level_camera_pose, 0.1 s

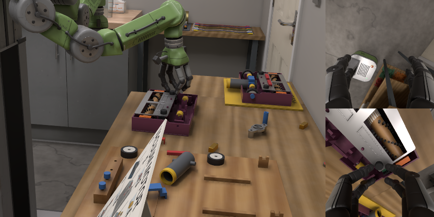R 64 457 1438, 10 99 10, -70 0 72, 25, tips 18 -20 146, 18 20 147, -18 19 146, -18 -19 146. L -267 439 1897, 0 100 0, 96 0 29, 126, tips 18 74 147, 18 -74 147, -18 -74 147, -18 74 147. Base. Camera 524, 1 35 94, 100 -4 0
R516614609510599510430500572025t500500500i500500500m500500500r500500500 L433610724500600500596500529126t500500500i500500500m500500500r500500500 B500500500

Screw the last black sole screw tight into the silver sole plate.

R514614610504599513404500530025m500501501r500499500
